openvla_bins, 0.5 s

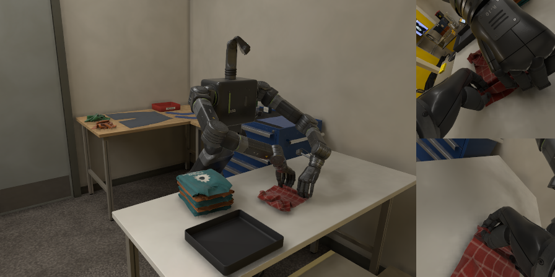R 365 237 1548, -2 96 29, 69 -20 70, 0, tips 16 46 120, 21 59 125, 4 59 124, -12 57 122, -28 59 110. L 447 262 1467, -4 96 26, 69 -17 71, 0, tips 17 -44 121, 21 -59 125, 4 -60 124, -13 -57 121, -28 -59 109. Base. Camera 1482, 2 -96 -29

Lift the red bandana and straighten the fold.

128 120 125 128 128 128 0 128 129 128 128 127 128 128 127 128 128 128 128 128 127 128 128 120 125 128 128 128 1 128 127 128 128 128 128 128 128 128 128 129 128 128 129 128 128 128 128
